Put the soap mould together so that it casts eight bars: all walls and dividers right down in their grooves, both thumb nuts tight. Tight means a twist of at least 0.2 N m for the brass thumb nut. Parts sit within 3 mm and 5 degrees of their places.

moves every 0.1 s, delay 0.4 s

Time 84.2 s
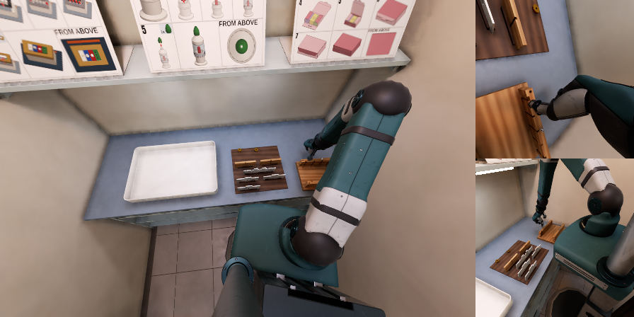C562 R606702366550585486466535587000t554531619i520541616m505536571e577566318

R432510509487478501500t503500499
R435513508488479500500
R443517506490481500500t502500499
R464522503493488500500
R486523501
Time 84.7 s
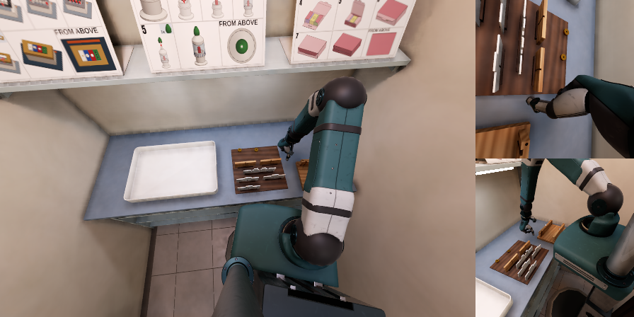C562 R570707372554583487434551554000t562532616i520541616m505536571e559569325

R498515500
R500505500
hold
R499500500
hold
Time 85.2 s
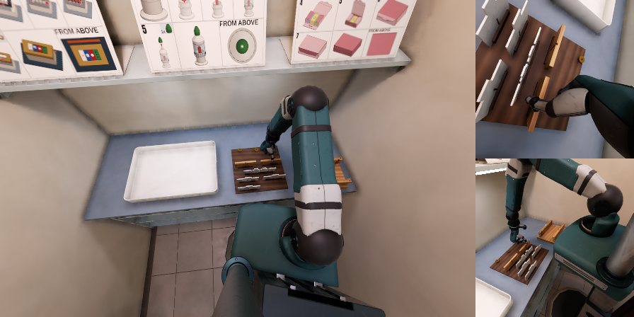C562 R551717374557581489424557531000t564532615i520541616m505536571e545579332

hold
hold
R500508500t501498500
R501516500
R501519500500499500500
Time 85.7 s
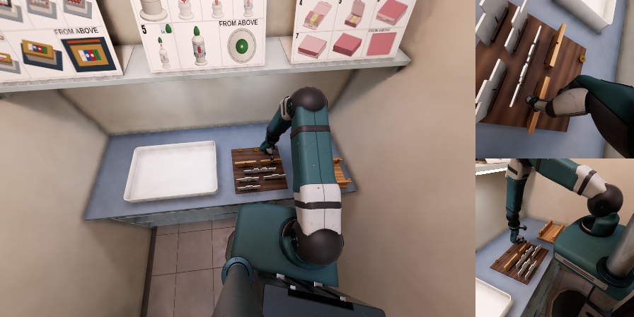C562 R551718374557582489424557532000t564532615i520541616m505536571e545581332

R501518499
R500514498t501499500
R500509497
R500504498
Rt501499500
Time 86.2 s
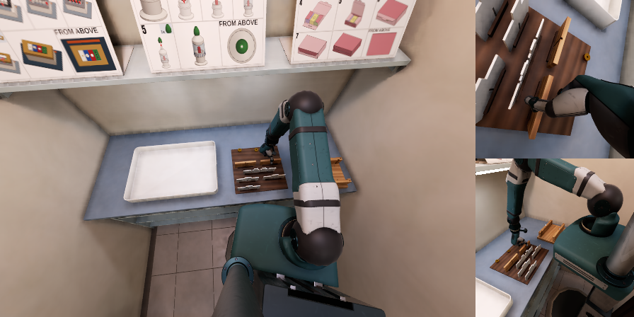C562 R551724374557581490424557531000t565530615i520541616m505536571e545585334

hold
R500500500
Rt493497503
Rt493496503
Rt492508503
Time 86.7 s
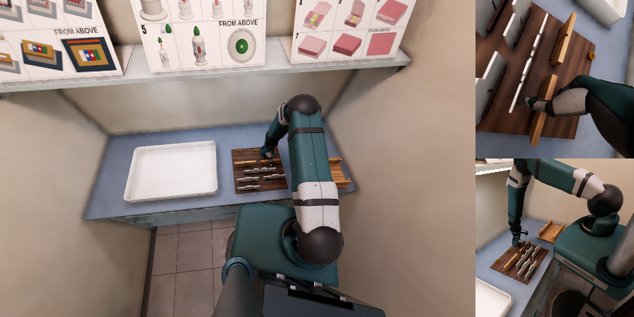C562 R551728373557581490424557531000t566529615i520541616m505536571e545588335

Rt492508502
Rt492508502
Rt493504502
Rt493504502
Rt493502502
Rt493500502
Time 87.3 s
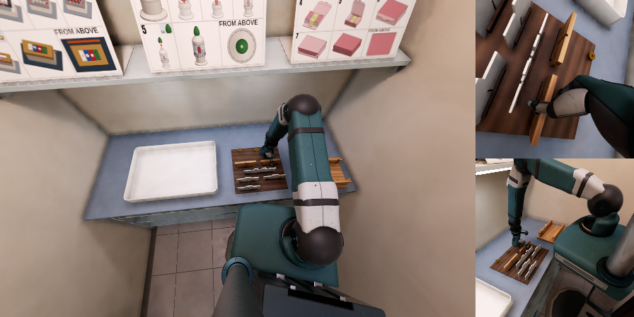C562 R551728373557581490424557531000t557532619i520541616m505536571e545588335

Rt493498502
Rt493496502
Rt493496502i501501500
Rt493497501i501502500
R500499500t493501501
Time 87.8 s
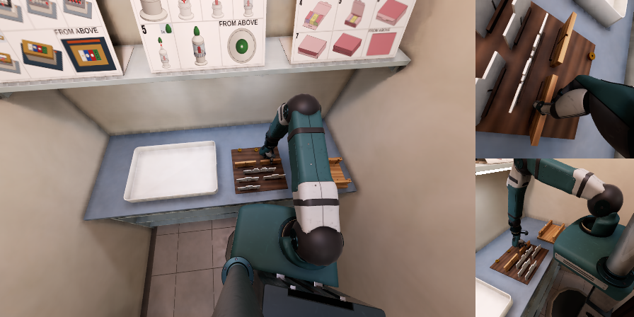C562 R551728373557581490424557531000t546537622i520541616m505536571e545588335

R500493500t493507500
R500486499i500499500
R500478499
R500471499
R500465500
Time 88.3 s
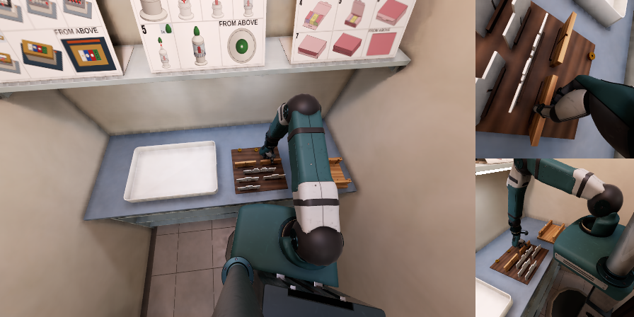C562 R551728373557582490424557531000t543532623i521543616m505536571e545588335

R500463500
R501468500
R501476500
R501487500
hold
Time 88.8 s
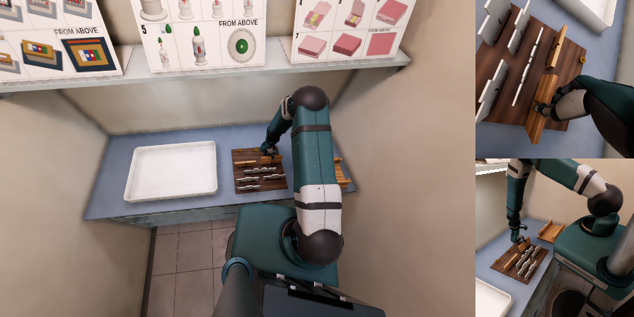C562 R551717373557582490424557531000t542534623i522545618m505536571e545577331

hold
hold
R515499500500508500500
R533498499500516501500
R554498497501524501500
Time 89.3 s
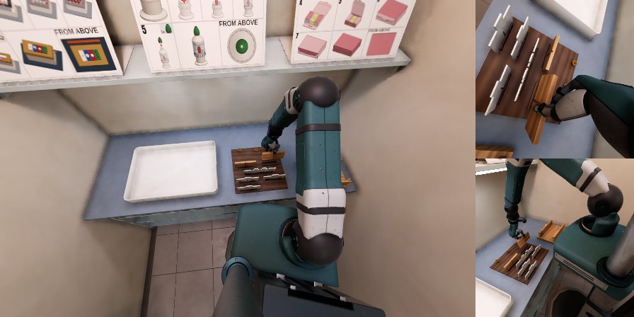C562 R551704373557582490424557531000t542534623i522545618m505536571e545569327

R568498494501529501500
R576497492501532501500
R580497490501534501500
R582497488502534501500
R584497486502534501500
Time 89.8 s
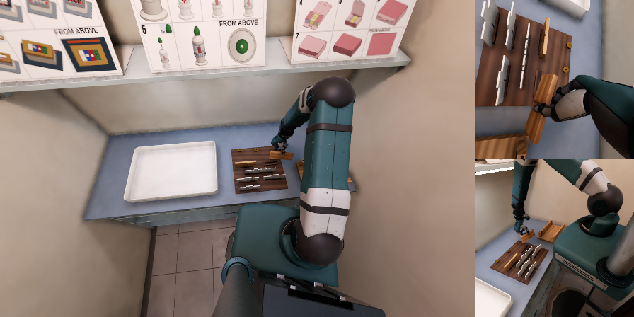C562 R568704372551582476434556551000t542534623i522545618m505536571e554569326

R585497483502533501500
R585497480502533501500
R586497477502534501500
R586497474502533501500
R582498473503532500500
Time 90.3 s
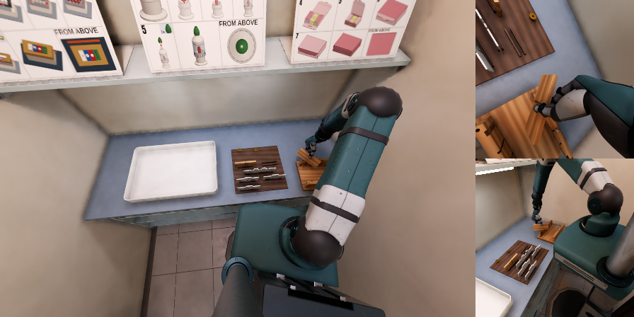C562 R609702365525584453476553581000t542534623i522545618m505536571e579572321

R572500474503529500500
R546509482502518500500
R520517492501507500500
R506513498
hold
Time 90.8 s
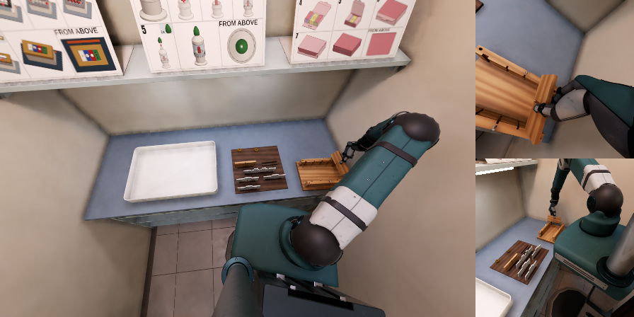C562 R648701353495586449522550584000t542534624i522545618m505536571e602581309

hold
hold
hold
hold
R499500500500500500500
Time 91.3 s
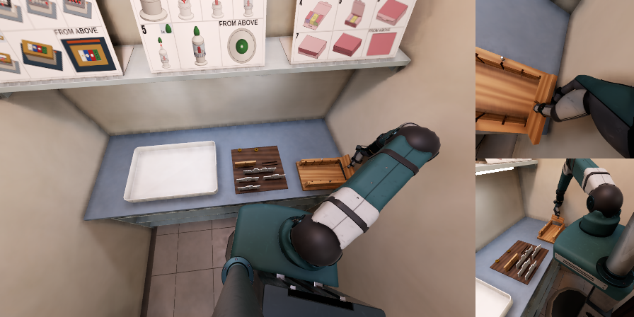C562 R661706348487587452536549579000t542534624i522545618m505536571e609589306

R499501501
R500502503
hold
hold
R500500500501501500500
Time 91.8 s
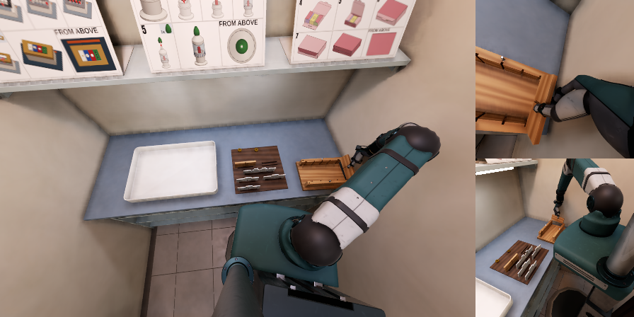C562 R661706348487587452536549579000t542534624i522545618m505536571e609588306

hold
R500500500500500500500
hold
hold
R500502500
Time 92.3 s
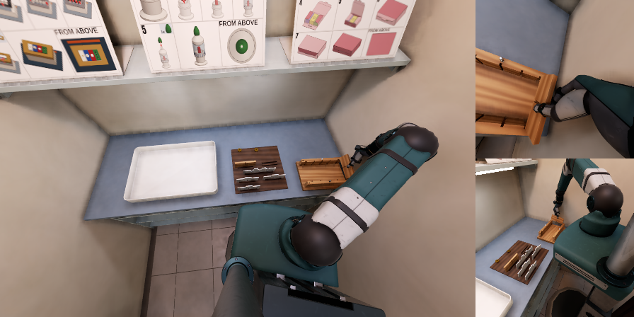C562 R661707349487587453537549579000t542534624i522545618m505536571e609589306

R500505500
R500505499
R500503498
R500502498
R500503499
R499504501
R499504502
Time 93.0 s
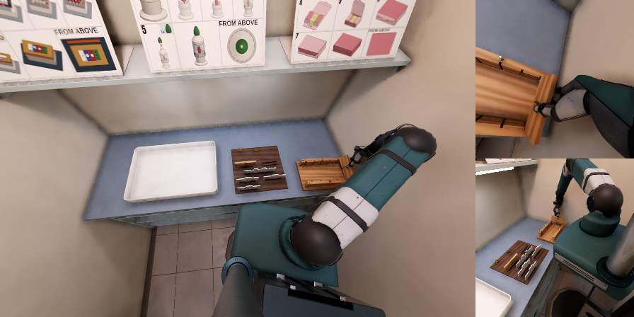C562 R661709349487587452536549579000t542534623i522545618m505536571e610591306

R499505501
R499505501
hold
hold
hold
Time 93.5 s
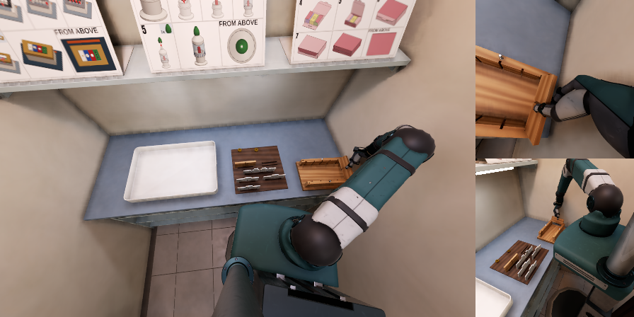C562 R661710349487587452536549579000t542534623i522544618m505536571e610592307

hold
hold
R498502499
R495502499
R493503500
R493504501
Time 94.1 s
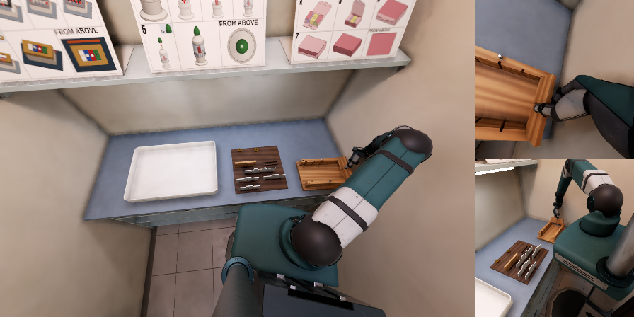C562 R660711349487587452536549579000t542534623i522544617m505536571e610593307

R495506501
R498508501
R499511501t496504500i500499500
R499514500
R499516500t495504500
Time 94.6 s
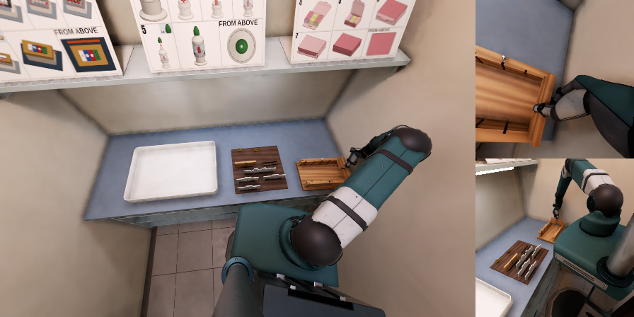C562 R658713350487587453536549579000t543533623i521543617m505536571e609592308

R500516500
R500514500
R500510500
R500506499
hold
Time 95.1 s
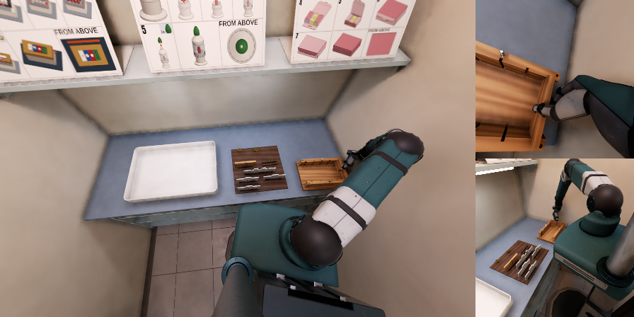C562 R658719350487587453536549579000t543532624i521543617m505536571e610597308

hold
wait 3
Rt513491495i499497498
Ri499496497
Rt512491494i499495497
Rt509497496i499500500
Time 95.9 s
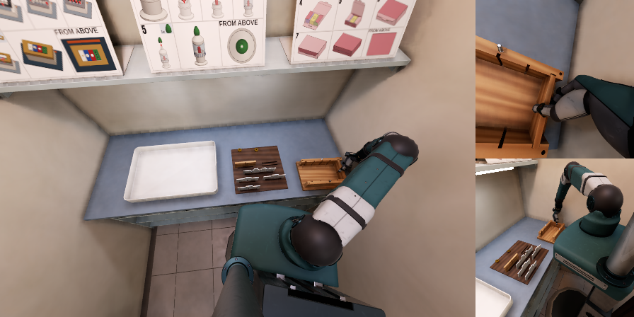C562 R658723350487587453536549579000t543532623i521543617m505536571e611601309

Rt508502497
Rt507504498i500503502
Rt505505498
R499500501t503506498
Rt501505499
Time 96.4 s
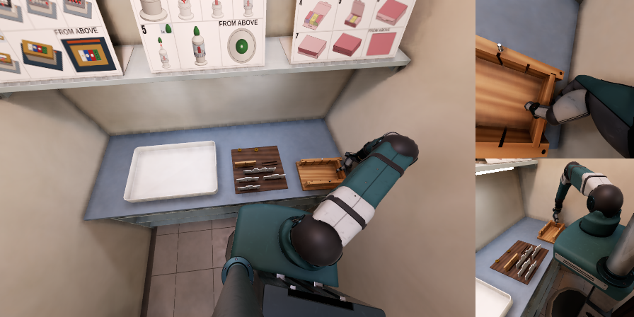C562 R658724349487587453536549579000t559523617i520539614m505536571e611601309

Rt499504500
hold
hold
R502493500
R502485500
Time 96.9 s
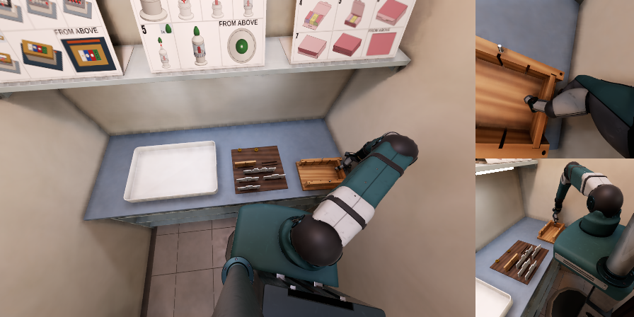C562 R658724350487587453536549579000t565531614i520541616m505536571e610601309

R500473500
R493466500500502500500
R471474501500509503500t500500501
R449489502499516505500
R437498503498519506500
R434500503498520506500
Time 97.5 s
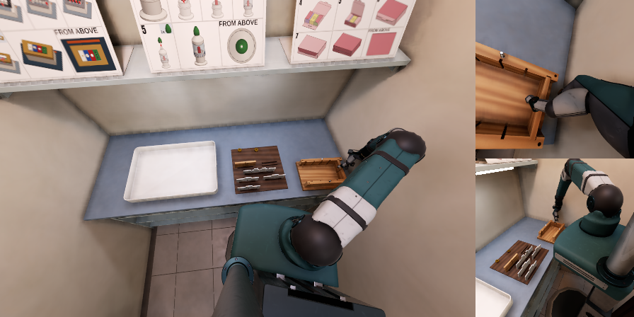C562 R658715350487587453537548579000t564532615i520541616m505536571e610596308

R433501502497520506500
R433501502497520505500
R433500503496520505500
R433500503495520504500
R432500502495520503500
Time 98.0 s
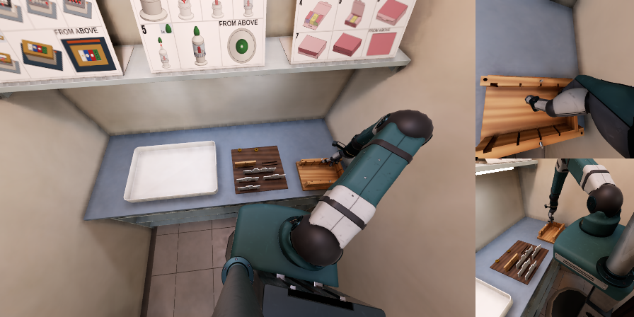C562 R632711351468585458553553567000t565532616i520541616m505536571e600581311

R433500502495520502500
R433500503494520501500
R432499503494520500500
R432499503494521499500
R433499503494521498500
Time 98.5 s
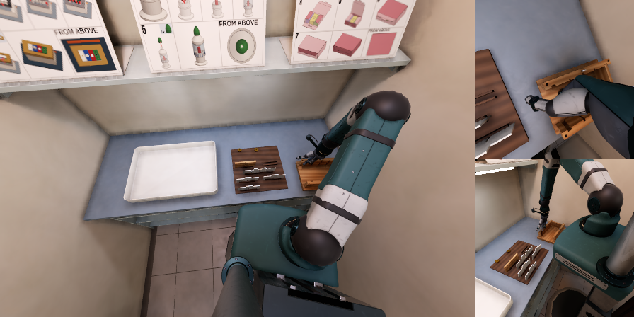C562 R595711353448579468568561540000t565532616i520541616m505536571e584573319

R433498503494520496500
R433498503494520495500
R433498504494520494500
R434499504495519493500
R436502505496518492500
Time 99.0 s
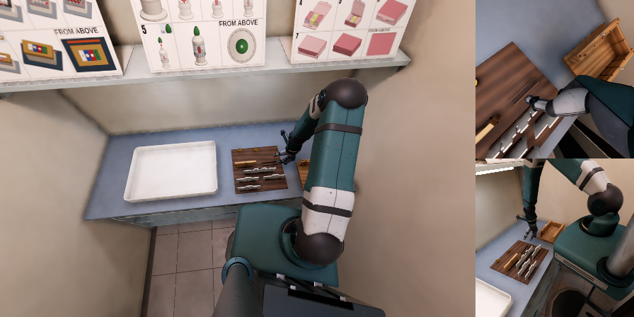C562 R553710355439577484578562502000t565532616i520541616m505536571e561570326

R443506505497517492500
R465515504498511494500
R489522502
R502516502500501500500
hold
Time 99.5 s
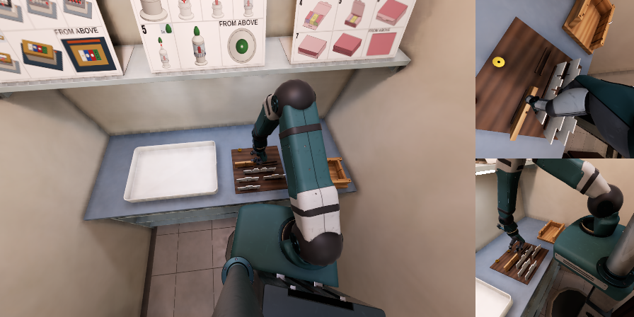C562 R516710358446584497580551468000t565532616i520541616m505536571e532571326

hold
R500500499
hold
hold
hold
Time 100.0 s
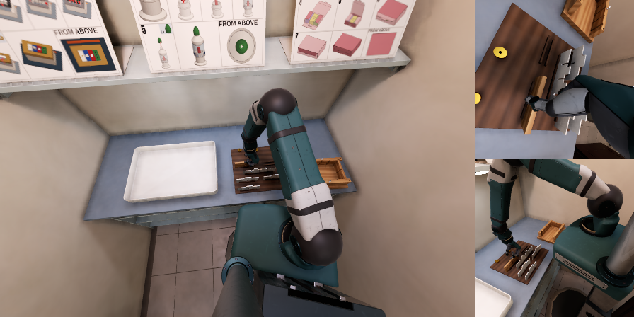C562 R510717358449586499579547462000t565532616i520541616m505536571e524579328

R500508501t501496500
R500517502
R500520501
R500518501
R500514501
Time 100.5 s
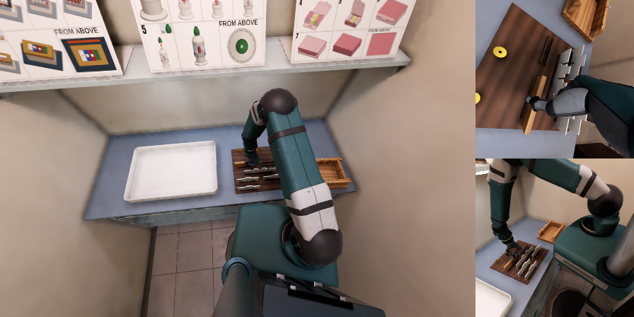C562 R510717358449586500580547462000t565532616i520541616m505536571e524579328

R499510503t501500500
hold
R500501501t501500500
Rt501499500
Rt501498500
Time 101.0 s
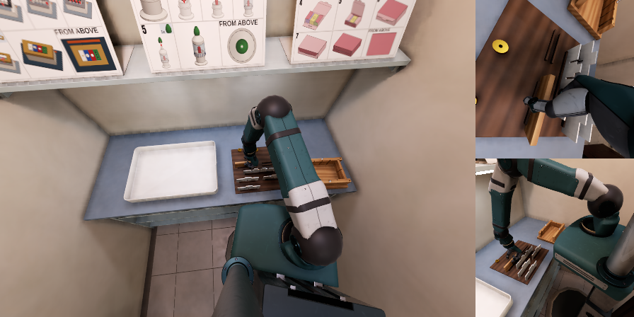C562 R510726359449586499580547462000t565528616i520541616m505536571e524587331

Rt493497503
Rt493496503
Rt492508503
Rt492508502
Rt492508502
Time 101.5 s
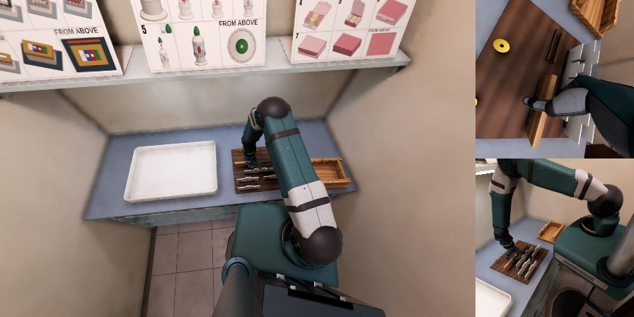C562 R510727360449586499579547462000t567527616i520541616m505536571e524588332

Rt493504502
Rt493504502
Rt493502502
Rt493500502
Rt493499502
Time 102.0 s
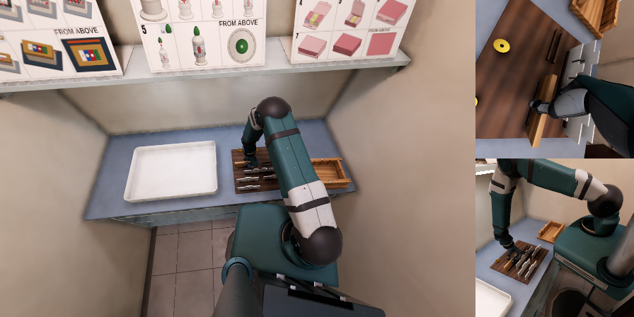C562 R510727360449586500579547462000t553533620i520541616m505536571e524588332

Rt493497502
Rt493496502
Rt492497502i500499499
R500499500t493500501
R500493500t493503500
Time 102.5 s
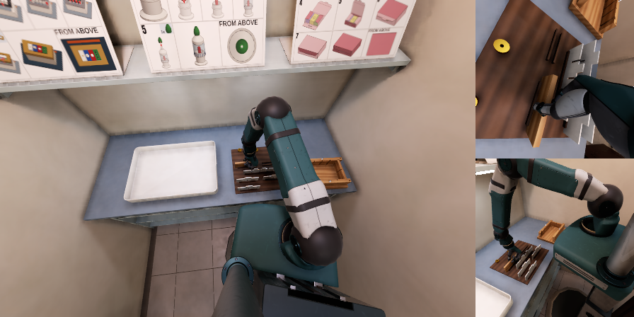C562 R510727360449586500579547462000t544535623i520542616m505536571e524588332

R500486500t493507500i500498498
R500478500
R500471499
R500465499
R500463500
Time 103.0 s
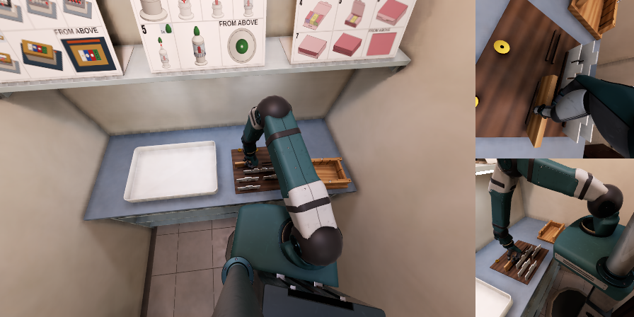C562 R510726360449586500579547462000t540531624i520542616m505536571e524587331

R500468500
R500477500
R501488500
hold
hold
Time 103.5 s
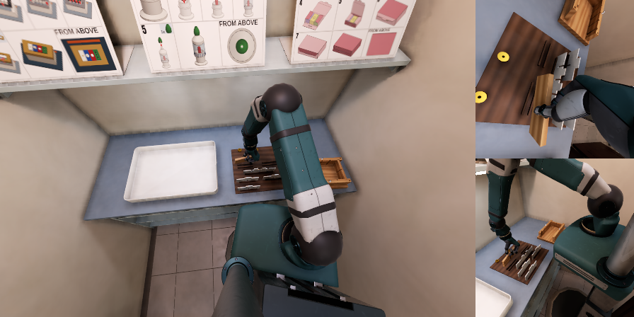C562 R510708360449586500579547462000t538532625i520544617m505536571e525574326

R500500500
R502500500500499501500
R514501499500495502500
R529502498501491505500
R545503497502486507500
R556503496504482508500
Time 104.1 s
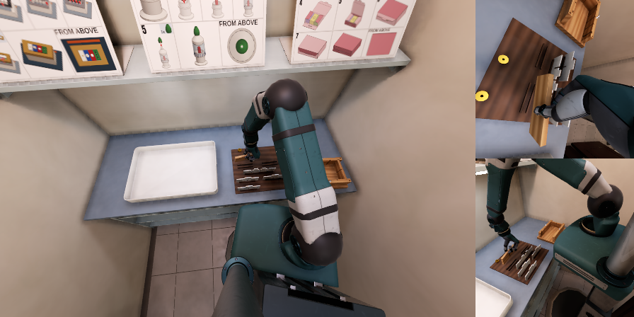C562 R510704359449586500579547462000t538532625i520544617m505536571e526569323

R560504496505480508500
R559503495505479507500
R557502495505479506500
R556501495505479505500
R554500495506479503500
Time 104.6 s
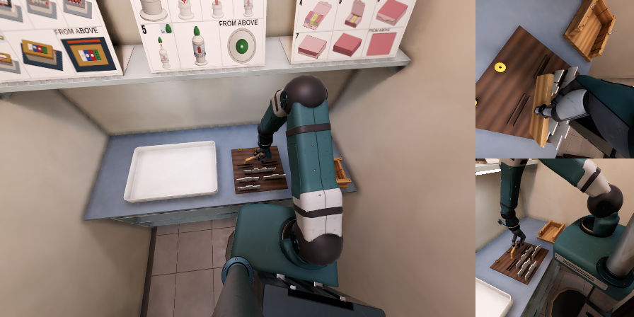C562 R528705358442581491581556480000t538532625i520544617m505536571e539567325

R553499495506479502500
R552498494506478501500
R551498494506478500500
R550497494505478499500
R550496493505478499500
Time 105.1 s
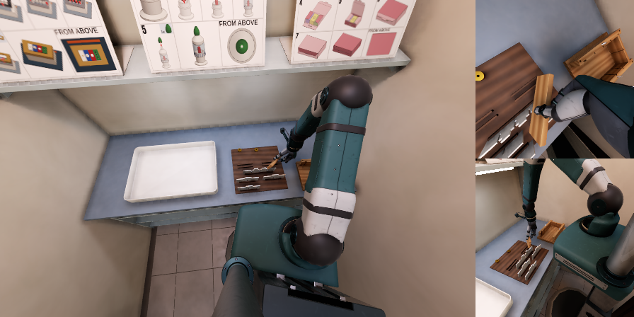C562 R560706355441576475575564517000t538532625i520544617m505536571e562567323

R549496492505478498500
R547496491504479497500
R543497491504480497500
R538501491503482496500
R523509494502489498500
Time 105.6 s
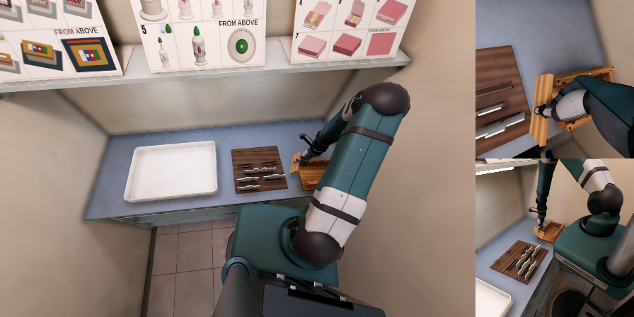C562 R589705351454579461561561551000t538532625i520544617m505536571e579567317

R509516497501496499500
R502512500
hold
hold
hold
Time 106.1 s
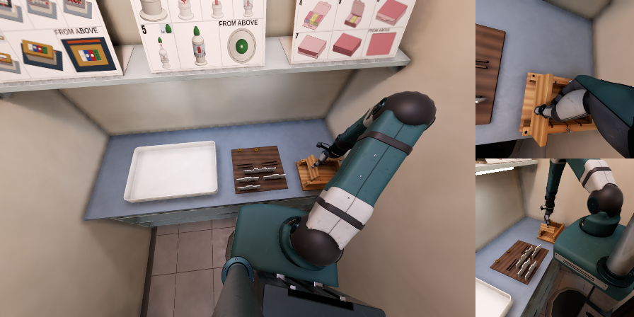C562 R610706346472584453544554572000t538532625i520544617m505536571e589569313

hold
R499502500
R499504500501501499500
R499505500
R500505499
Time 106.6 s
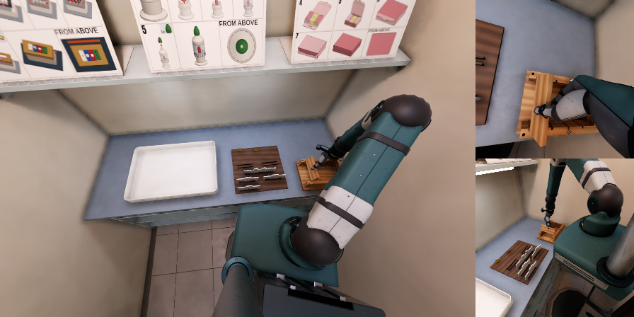C562 R611709346473584454544554572000t538532625i520544617m505536571e590571314

R500503499
R500501498
R500501498
R499503499
R499504500
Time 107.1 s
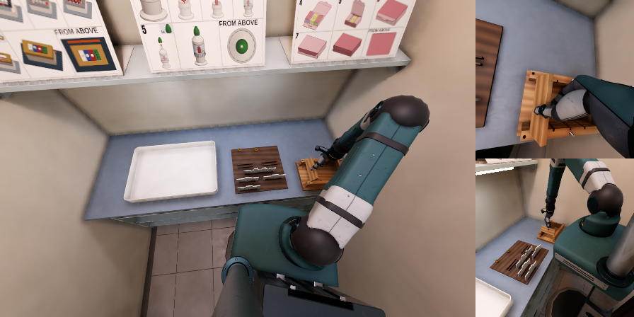C562 R610711346473585455545553572000t538532625i520544617m505536571e591572314

R499504500
R499503499
hold
Rt497506499
Rt498507499
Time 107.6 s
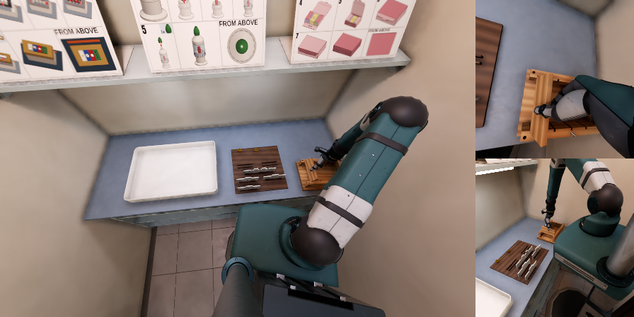C562 R610712346473585455545553572000t538532625i520544617m505536571e591573314

Rt498508498
Rt498509498
Rt497510498
Rt496511498
hold
R499498499
R499495499
R500493500
R500493500
